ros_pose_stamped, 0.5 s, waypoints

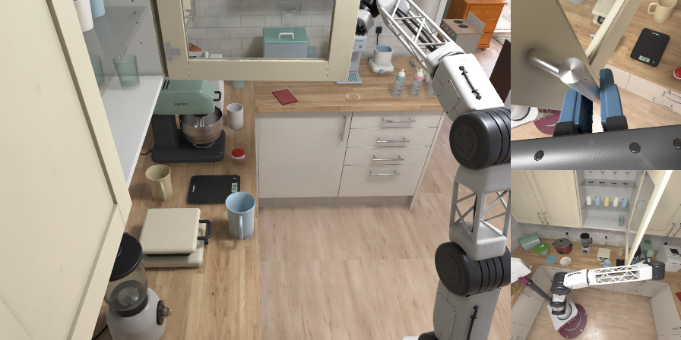R 734 -295 686, 17 80 -57, 98 -21 0, 12. Camera 54 793 1206, 53 -54 -65, -72 -69 -1
pose: {position: {x: 0.7336, y: -0.2946, z: 0.6862}, orientation: {x: -0.689, y: -0.558, z: -0.360, w: 0.291}}
gripper: {position: 0.0117}

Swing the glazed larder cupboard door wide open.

pose: {position: {x: 0.7408, y: -0.2992, z: 0.6852}, orientation: {x: -0.692, y: -0.555, z: -0.361, w: 0.289}}
gripper: {position: 0.0338}
